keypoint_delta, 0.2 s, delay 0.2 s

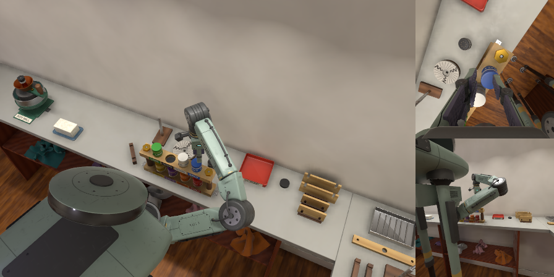R -50 1185 818, 0 100 0, 8 0 -100, 30. Base. Camera 1405, -1 80 60, 100 1 0

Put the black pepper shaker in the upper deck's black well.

R543532560498500532503500469
